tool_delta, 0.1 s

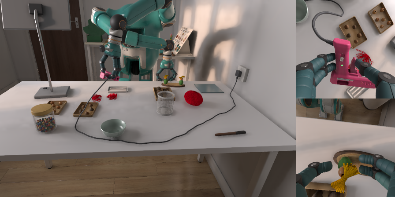R 134 422 1161, 0 100 -1, 97 0 24, 48, tips 0 -33 129, 12 32 131, -12 32 130. L -185 275 830, -24 96 -11, -82 -14 55, 36, tips 0 27 146, 12 -27 147, -12 -27 147. Base. Camera 452, 1 43 90, 100 -3 0

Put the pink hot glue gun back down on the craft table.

R500500488500500517501t500500500i500499500m500501501 L500500500500500500485t500490497i500506499m500507498 B500500500
